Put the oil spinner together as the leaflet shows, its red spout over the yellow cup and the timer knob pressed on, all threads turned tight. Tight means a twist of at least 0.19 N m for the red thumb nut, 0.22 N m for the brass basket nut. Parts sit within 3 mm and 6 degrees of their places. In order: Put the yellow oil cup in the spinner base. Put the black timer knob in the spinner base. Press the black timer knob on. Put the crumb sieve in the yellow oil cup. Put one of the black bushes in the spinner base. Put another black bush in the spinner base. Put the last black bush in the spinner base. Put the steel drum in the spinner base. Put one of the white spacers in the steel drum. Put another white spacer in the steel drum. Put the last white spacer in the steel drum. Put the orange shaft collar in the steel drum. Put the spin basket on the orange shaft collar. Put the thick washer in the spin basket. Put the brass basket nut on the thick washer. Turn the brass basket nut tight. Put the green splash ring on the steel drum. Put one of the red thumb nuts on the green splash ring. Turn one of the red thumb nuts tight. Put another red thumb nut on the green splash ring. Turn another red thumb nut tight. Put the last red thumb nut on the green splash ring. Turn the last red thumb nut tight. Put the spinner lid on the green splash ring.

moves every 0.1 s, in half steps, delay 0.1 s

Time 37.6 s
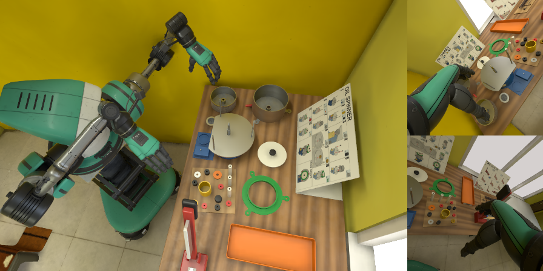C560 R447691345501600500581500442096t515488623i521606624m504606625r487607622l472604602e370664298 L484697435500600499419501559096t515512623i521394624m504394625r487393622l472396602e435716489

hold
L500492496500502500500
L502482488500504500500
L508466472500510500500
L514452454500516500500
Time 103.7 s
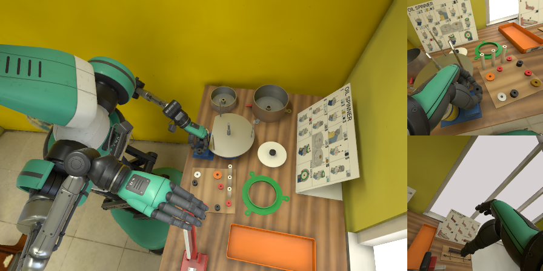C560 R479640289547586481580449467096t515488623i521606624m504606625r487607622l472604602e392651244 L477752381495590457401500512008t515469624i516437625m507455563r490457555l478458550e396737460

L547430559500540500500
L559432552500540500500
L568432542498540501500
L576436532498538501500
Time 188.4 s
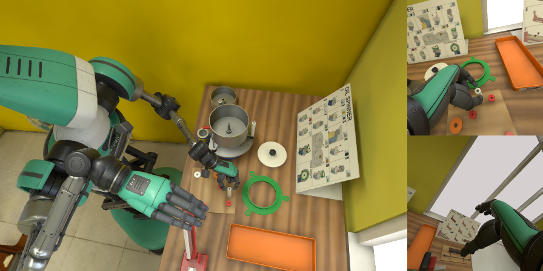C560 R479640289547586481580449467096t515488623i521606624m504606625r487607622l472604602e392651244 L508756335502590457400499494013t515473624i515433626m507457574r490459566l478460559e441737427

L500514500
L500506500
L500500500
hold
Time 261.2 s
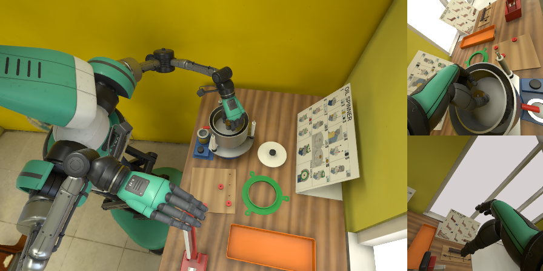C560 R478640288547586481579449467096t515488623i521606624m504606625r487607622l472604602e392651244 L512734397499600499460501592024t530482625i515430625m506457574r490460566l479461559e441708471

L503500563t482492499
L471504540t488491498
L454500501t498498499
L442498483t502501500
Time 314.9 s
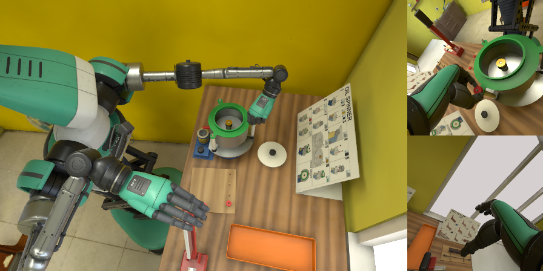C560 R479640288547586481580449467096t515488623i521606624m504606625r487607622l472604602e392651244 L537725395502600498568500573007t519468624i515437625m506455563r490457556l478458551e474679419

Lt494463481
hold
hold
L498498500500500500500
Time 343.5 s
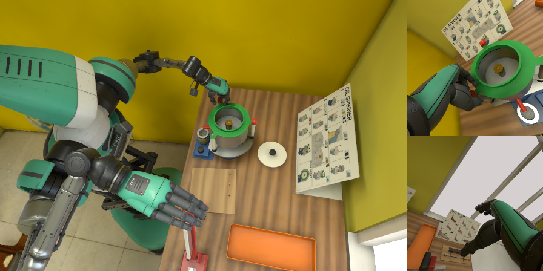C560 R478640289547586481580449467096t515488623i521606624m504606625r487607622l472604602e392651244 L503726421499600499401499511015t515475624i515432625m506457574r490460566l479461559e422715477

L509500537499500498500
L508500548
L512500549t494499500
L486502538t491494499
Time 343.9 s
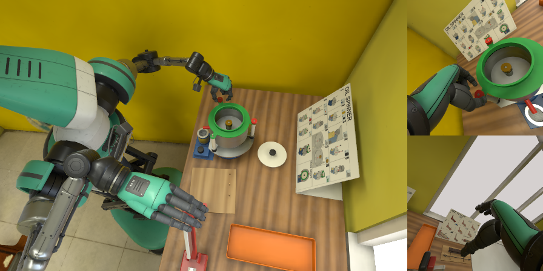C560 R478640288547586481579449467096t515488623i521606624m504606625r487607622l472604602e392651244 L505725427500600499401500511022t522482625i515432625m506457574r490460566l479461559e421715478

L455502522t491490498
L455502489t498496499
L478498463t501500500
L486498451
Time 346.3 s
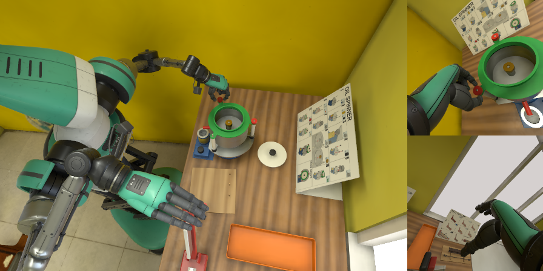C560 R479640289547586481580449467096t515488623i521606624m504606625r487607622l472604602e392651244 L502726426500600499400500495015t514475624i515432625m506457574r490460566l479461559e421715478

hold
Lt501496500i500505500
Lt500496500i499500500
Lt500501500i500503499
Lt501486495i502517494m500500498r500500499l500500499
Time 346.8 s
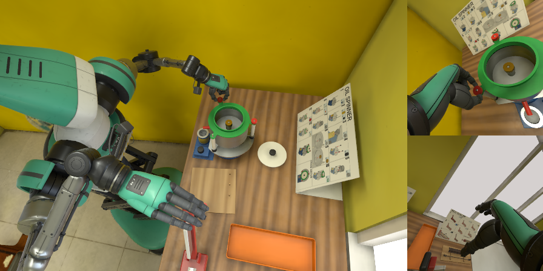C560 R479640289547586481580449467096t515488623i521606624m504606625r487607622l472604602e392651244 L502726426500600499400500495010t515471624i515435626m506457574r490460566l479461559e421715478

Lt503471488i506532486m500500497r500500497l501500497
Lt504462481i508539479m500500497
Lt504463482m500500497r500500497l501499497
Lm500500497r500500497
Lm500500497l500500498
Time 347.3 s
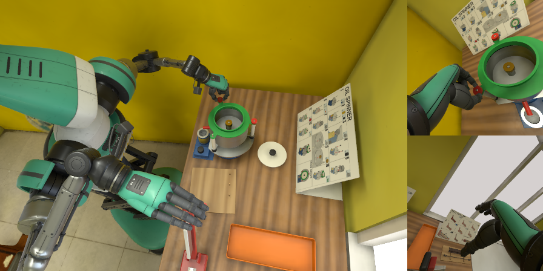C560 R479640289547586481580449467096t515488623i521606624m504606625r487607622l472604602e392651244 L502726426500600499400500495007t516468623i515437625m506457570r490460562l479460556e421715478

Lm500500497r500500497l500500498
hold
L500498500500504500500m500500497r500499497l500499498
L500498500500524500500
L500498500500544500500m500500497l500499498
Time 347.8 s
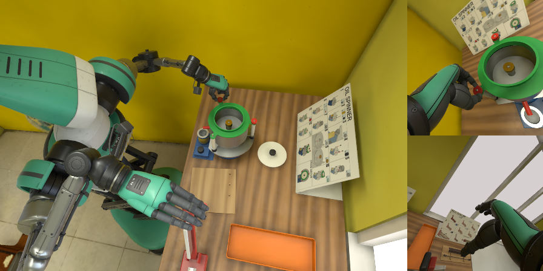C560 R479640289547586481580449467096t515488623i521606624m504606625r487607622l472604602e392651244 L502726426500600499400500496007t516468624i515437625m506457567r491460559l479460553e421715478

L500498500500558500500m500499498r499499499
L498498500500560500500
L500498498500560500500
L499498498500560500500t502464482m500499499r500499499
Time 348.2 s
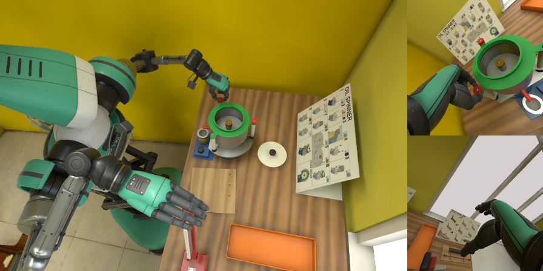C560 R479640289547586481580449467096t515488623i521606624m504606625r487607622l472604602e392651244 L502726426500600499405500531007t517468624i515437625m506456564r490458557l478459551e418715479

L499498498500560500500
L499498498500558500500
L499498498500550500500
L497498497498540500500t499464482r500499499
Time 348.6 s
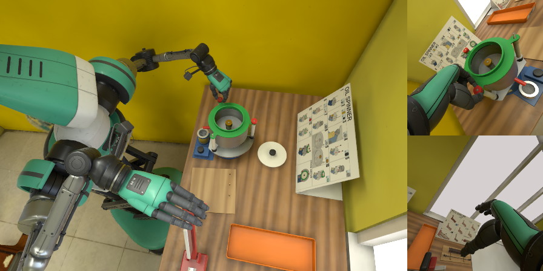C560 R479640289547586481580449467096t515488623i521606624m504606625r487607622l472604602e392651244 L502726426500600500425500566008t519468624i515437625m506455563r490458556l478459551e419714480

L497498497500532500500
L497498497500530502500
L497498497500524502500t497464482i508538479
L497498497500516500500
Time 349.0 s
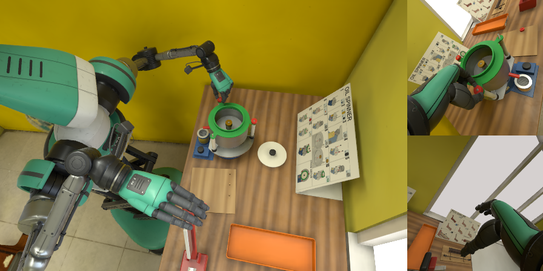C560 R479640289547586481580449467096t515488623i521606624m504606625r487607622l472604602e392651244 L502726426500600499443501582007t520468624i515437625m506455563r490457556l478459551e422712480

L497498497500512500500
L497498497500510500500t496464482
L497498497500510500500
L497498497502510500500
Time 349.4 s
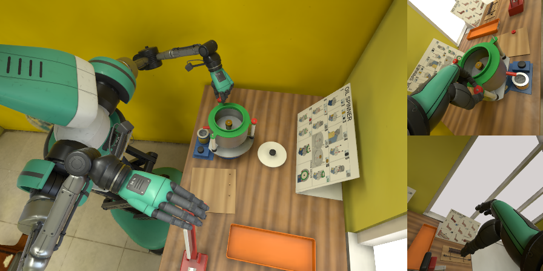C560 R479640289547586481580449467096t515488623i521606624m504606625r487607622l472604602e392651244 L502725426501600499451502587008t520468624i515437625m506455563r490457556l478459551e423711479

L497498497501512502500t495464482i508539479
L497498497500512502500
L497498497500512500500
L497498497500512500500
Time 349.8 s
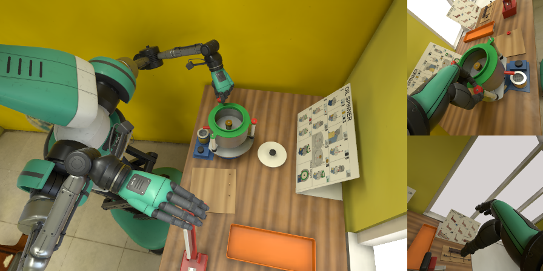C560 R479640289547586481580449467096t515488623i521606624m504606625r487607622l472604602e392651244 L502725426500600499457501590008t520468624i515437625m506455563r490457556l478459551e424711479

L497498497502512500500
L497498497502510500500t494464482i508539478
L497498497500510500500
L497498497500512500500
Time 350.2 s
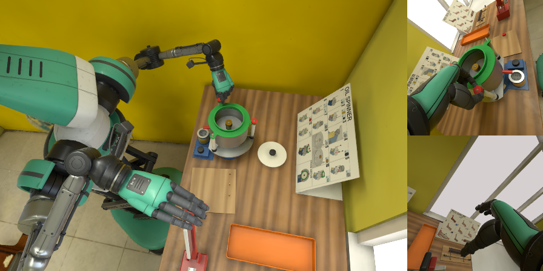C560 R479640289547586481580449467096t515488623i521606624m504606625r487607622l472604602e392651244 L502725426501600499463501593008t519468624i515437625m506455563r490457556l478459551e425710479

L498498500500500500500
hold
hold
Lt494464482i508540478
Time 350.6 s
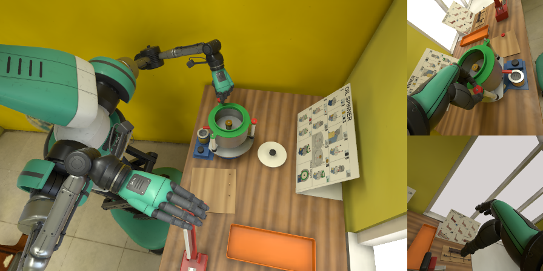C560 R479640289547586481580449467096t515488623i521606624m504606625r487607622l472604602e392651244 L502725426501600499464502593008t518468623i515437625m506455563r490457556l478459551e425710479

hold
Lt498468486i507537481
Lt496484495i503518494
Lt500501500i500499500
hold
Lt500501500i500498500
L500498500t499501500i500499500
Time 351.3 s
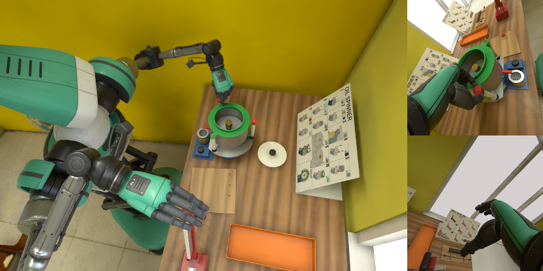C560 R479640289547586481580449467096t515488623i521606624m504606625r487607622l472604602e392651244 L502725426501600499464501593011t519471624i515434625m506455563r490457556l478459551e425710479

Lt499503500i500497500
Lt497508500i500494500m500501505r500502504l500500503
Lt497507500i500495500m500501506l500501503
Lt497504500i500498500m500500506r500502507l501502506
Lt499500500m500500506
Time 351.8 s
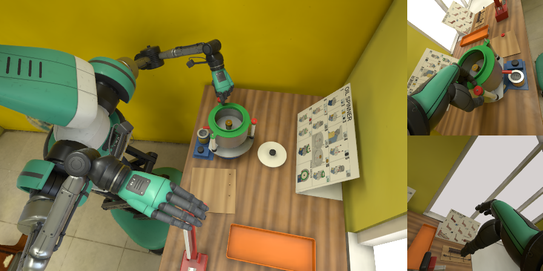C560 R479640289547586481580449467096t515488623i521606624m504606625r487607622l472604602e392651244 L502725426501600499465501594020t517477624i515429625m506456567r490459559l478459553e426710479

Lm500501505r500500504l500500503
Lr500500502l500500502
L500496500m500500502r500500502
L498490500
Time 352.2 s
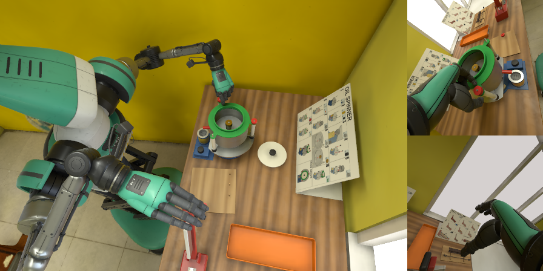C560 R479640289547586481580449467096t515488623i521606624m504606625r487607622l472604602e392651244 L502725426501600499465501594020t516478624i515429625m506457573r490459564l478460558e426710479

L498474491t499500500r500500501l500500501
L495458480500498500500
L489452456
L483456430500496500500
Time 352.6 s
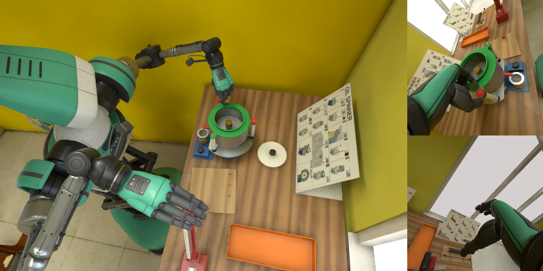C560 R479640289547586481580449467096t515488623i521606624m504606625r487607622l472604602e392651244 L502720424501600499464501593020t515478624i515429625m506456574r490460566l478461559e427708479

L479470406500494500500
L475486395500494500500
L473500388498494500500
L473508388498494500500
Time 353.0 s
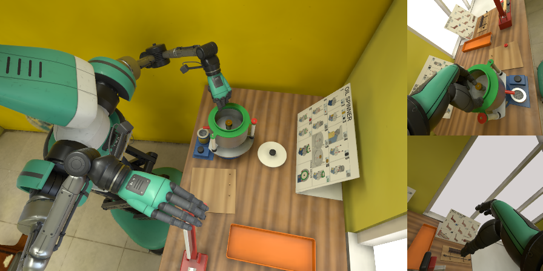C560 R479640289547586480580449467096t515488623i521606624m504606625r487607622l472604602e392651244 L498714407500600500461500592020t515478624i515429625m506456574r490460566l478461560e434707477

L473514388498494500500
L473520388498496500500
L473526388498496500500
L472530390498494500500
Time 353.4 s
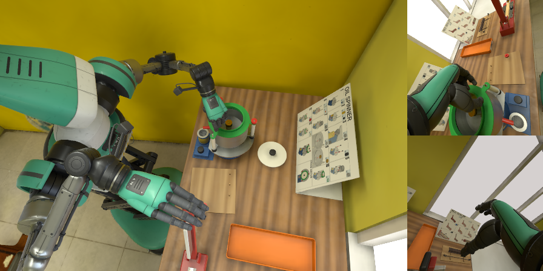C560 R479640289547586480580449467096t515488623i521606624m504606625r487607622l472604602e392651244 L493717384500600500458500591020t515478624i515429625m506456574r490460566l478461560e444711467

L474534392498494500500
L473540394498494500500
L475546397498494500500
L476552399498494500500
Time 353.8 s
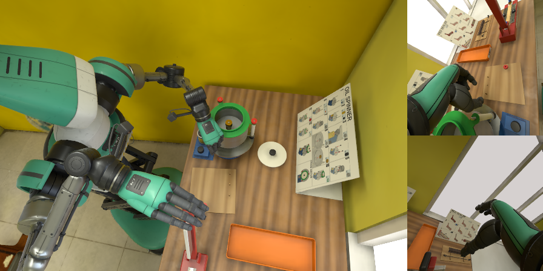C560 R479640289547586480580449467096t515488623i521606624m504606625r487607622l472604602e392651244 L488724362500600500454500589020t515478624i515429625m506456574r490460566l478461560e451718453

L477558403500494500500
L476566407500494500500
L479574412498494500500
L482582419498494500500
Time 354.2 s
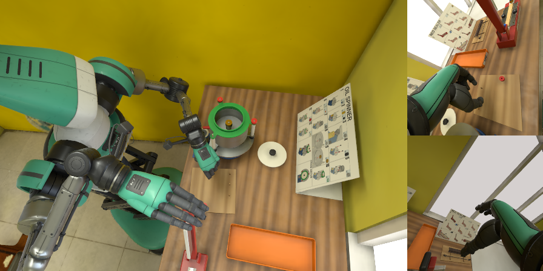C560 R479640289547586480580449467096t515488623i521606624m504606625r487607622l472604602e392651244 L484735343500600501451499587020t515478624i515429625m506456574r490460566l478461560e454724438

L482590432
L486598443500494498500
L489602456499494498500
L491602469498494500500
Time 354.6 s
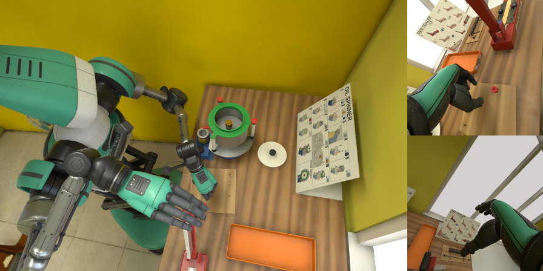C560 R479640289547586481580449467096t515488623i521606624m504606625r487607622l472604602e392651244 L481752328500600501448499585020t515478624i515429625m506456574r490460566l478461560e450730428

L494584482
L498560491
L499532498500498500500
L500514500
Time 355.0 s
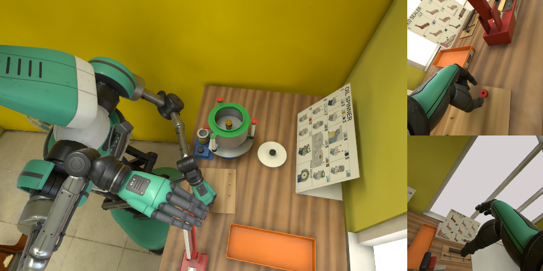C560 R479640289547586481580449467096t515488623i521606624m504606625r487607622l472604602e392651244 L480768323500600500446500584020t515478624i515429625m506456574r490460566l478461560e446734425

hold
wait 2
L500500502
hold
L500508502
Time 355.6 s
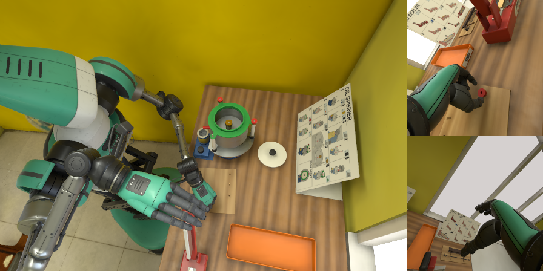C560 R479640289547586481580449467096t515488623i521606624m504606625r487607622l472604602e392651244 L480770323500600500445500583020t515478624i515429625m506456574r490460566l478461560e445735425

L501520502499500498500
L501530502
L501532502
L500524502
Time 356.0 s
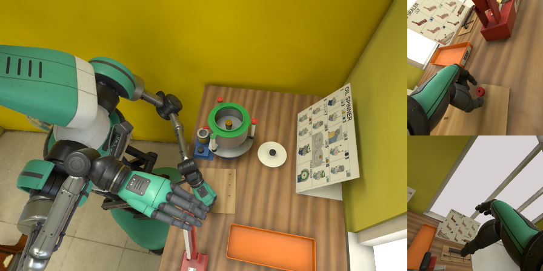C560 R479640289547586481580449467096t515488623i521606624m504606625r487607622l472604602e392651244 L481775323501600500445501583020t515478624i515429625m506456574r490460566l478461560e444736426

hold
L498502500500498500500
hold
hold
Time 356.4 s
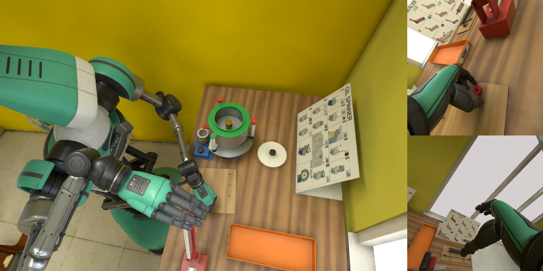C560 R479640289547586481580449467096t515488623i521606624m504606625r487607622l472604602e392651244 L480777323500600499444501583020t515478624i515429625m506456574r490460566l478461560e443736426

Lt500497500i500504500
Lt500496500i500505500
Lt500496500i500505500
Lt500496500i500505500
Lt500497500i500505500
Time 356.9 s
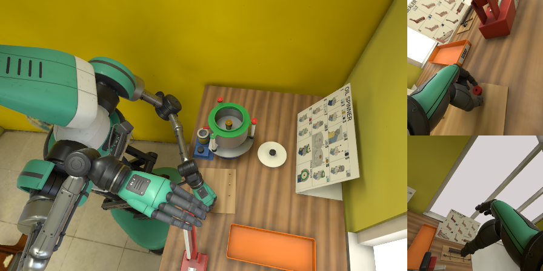C560 R479640289547586481580449467096t515488623i521606624m504606625r487607622l472604602e392651244 L480777323500600499444501583014t515474624i515433626m506456574r490460566l478461560e443736426

Lt500497500i500506500
Lt501500500i500502499
Lt500494499i501507498m500500499r500500499l501500499
Lt501488497i502511496m500500497r500500497l501500497
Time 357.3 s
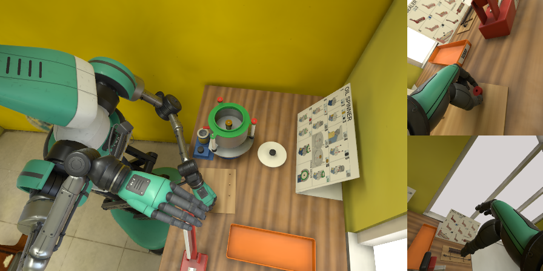C560 R479640289547586481580449467096t515488623i521606624m504606625r487607622l472604602e392651244 L480777323500600499444501583011t515473624i515437626m506456574r490460566l478461560e443736426

Lt501485496i502513496
L500496500m500500497r500500497l501500497
L500488500t501486496i502513496m500500497r500500497l500500498
L502478500m500500497l500500498
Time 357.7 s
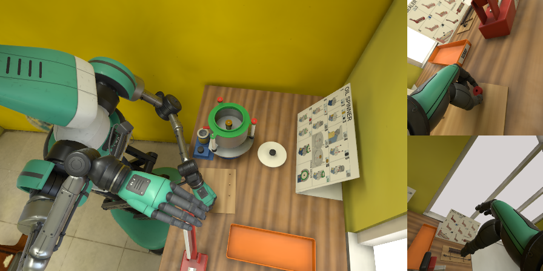C560 R479640289547586481580449467096t515488623i521606624m504606625r487607622l472604602e392651244 L480777323500600500444501583009t515471624i515438625m507456571r490460563l479461556e443736426

L502474500i502514496m500500497r500500497l500500498
L500476500
Lm500500497r500499497l500499498
hold
